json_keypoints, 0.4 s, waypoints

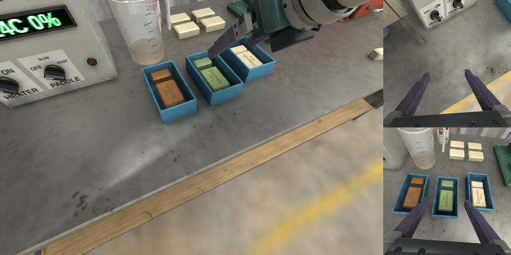R 388 -222 144, 67 0 -74, 0 -100 0, 80. L 351 316 159, 38 -17 -91, -44 -90 -1, 80. Camera 161 -28 315, 47 -21 -86, -42 -91 0
{"right": {"points": [307.6, -222.1, 233.6, 387.9, -171.8, 144.6, 388.0, -271.7, 144.2]}, "left": {"points": [306.4, 337.3, 268.3, 329.5, 271.5, 158.6, 373.3, 361.4, 159.5]}}

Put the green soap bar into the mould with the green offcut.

{"done": true}
